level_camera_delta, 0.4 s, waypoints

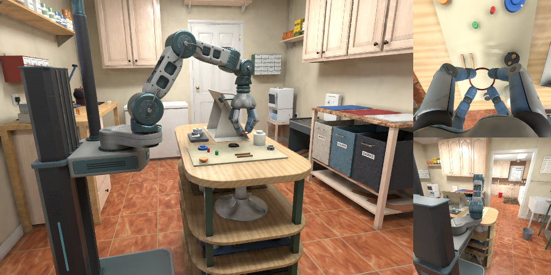R 158 237 1077, 1 100 0, 65 0 76, 41, tips 0 -30 156, 30 0 156, 0 30 156, -30 0 156. Base. Camera 356, -1 25 97, 100 2 0

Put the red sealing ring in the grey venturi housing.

R340501557501497501485t500504499i492500497m500492497r508500498 B500500500
